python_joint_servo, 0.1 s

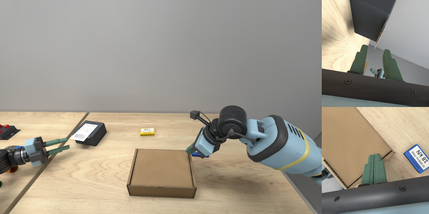R joints 85 41 -61 113 -108 79 6, 503 -113 137, 24 40 -89, 85 -52 -1, 0. L joints 60 56 -42 52 -24 68 -6, 586 439 77, 55 -82 -15, 21 -4 98, 30. Torso joints 439. Base. Camera 184 0 550, 83 0 -56, 0 -100 0
right.servo_j([1.490, 0.717, -1.072, 1.966, -1.888, 1.371, 0.097])
right.gripper.move(0.000)
left.servo_j([1.041, 0.975, -0.736, 0.903, -0.421, 1.179, -0.096])
left.gripper.move(0.030)
torso.move(0.439)
base.move(0.000, 0.000, 0.000)

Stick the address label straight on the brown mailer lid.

right.servo_j([1.489, 0.717, -1.072, 1.965, -1.887, 1.371, 0.096])
right.gripper.move(0.005)
left.servo_j([1.056, 0.962, -0.742, 0.905, -0.433, 1.165, -0.088])
